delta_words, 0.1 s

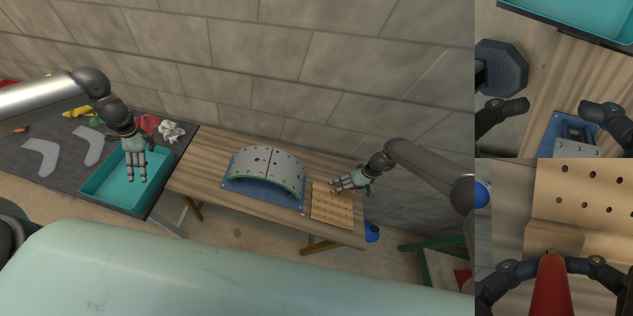R 546 777 344, 0 100 -2, -100 0 4, 20, tips 0 -21 129, 23 89 140, 0 16 131, -23 89 140. L -341 554 374, 1 100 0, 7 0 100, 45, tips 0 33 129, 23 -103 129, 0 -31 131, -23 -102 130. Base. Head 10 56. Camera 1648, 0 83 56, 100 0 0

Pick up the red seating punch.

R up 24 away 1 close 15t500505498i500497501m500491496r500501500 L right 0 close 1t500500500i500500500m500499501r500500500 B500500500
